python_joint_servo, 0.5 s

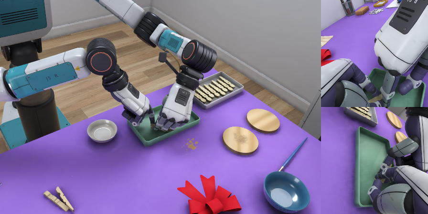R joints 73 7 -63 83 49 -82 12, 584 107 783, -4 -19 -98, 63 76 -17, 0, tips 33 78 94, 29 113 114, 5 29 74, -8 26 69, -19 28 64. L joints 62 32 -34 72 79 -84 -16, 630 170 782, -31 -22 -93, -72 69 7, 0, tips 14 -41 122, 18 -60 122, 7 -33 71, -8 -29 64, -17 -31 57. Torso joints 253. Camera 1066 -221 1357, -56 51 -66, 61 79 9
right.servo_j([1.280, 0.125, -1.098, 1.449, 0.860, -1.434, 0.202])
right.gripper.move(0.000)
right.move_thumb(0.033, 0.078, 0.094)
right.move_index(0.029, 0.113, 0.114)
right.move_middle(0.005, 0.029, 0.074)
right.move_ring(-0.008, 0.026, 0.069)
right.move_little(-0.019, 0.028, 0.064)
left.servo_j([1.089, 0.566, -0.600, 1.255, 1.385, -1.462, -0.272])
left.gripper.move(0.000)
left.move_thumb(0.014, -0.041, 0.122)
left.move_index(0.018, -0.060, 0.122)
left.move_middle(0.007, -0.033, 0.071)
left.move_ring(-0.008, -0.029, 0.064)
left.move_little(-0.017, -0.031, 0.057)
torso.move(0.253)

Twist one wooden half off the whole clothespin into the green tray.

right.servo_j([1.290, 0.097, -1.122, 1.384, 0.864, -1.461, 0.188])
right.move_thumb(0.032, 0.078, 0.094)
right.move_index(0.027, 0.109, 0.116)
right.move_middle(0.005, 0.028, 0.075)
right.move_ring(-0.009, 0.026, 0.069)
right.move_little(-0.018, 0.028, 0.065)
left.servo_j([1.096, 0.552, -0.605, 1.237, 1.383, -1.458, -0.278])
left.move_thumb(0.022, -0.064, 0.110)
left.move_index(0.020, -0.040, 0.115)
left.move_ring(-0.008, -0.029, 0.063)
left.move_little(-0.017, -0.031, 0.058)
torso.move(0.252)
